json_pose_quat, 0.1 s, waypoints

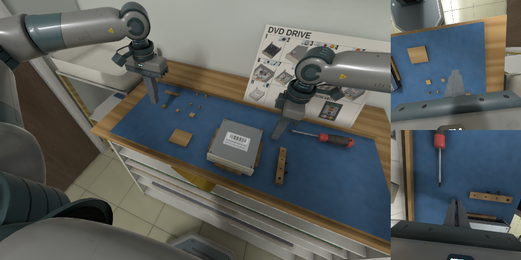R 580 -83 38, -1 0 -100, -100 2 1, 6. L 522 362 94, 1 -1 -100, 1 100 -1, 0. Camera 126 31 510, 59 25 -77, 39 -92 0
{"right": {"position": [0.580, -0.083, 0.038], "rotation": [0.004, 0.701, -0.713, -0.003], "gripper": 0.006}, "left": {"position": [0.522, 0.362, 0.094], "rotation": [0.004, 0.005, 1.000, -0.003], "gripper": 0.000}}

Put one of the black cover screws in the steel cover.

{"right": {"position": [0.566, -0.079, 0.084], "rotation": [0.003, 0.701, -0.713, -0.003], "gripper": 0.000}, "left": {"position": [0.522, 0.361, 0.094], "rotation": [0.003, 0.005, 1.000, -0.005], "gripper": 0.001}}
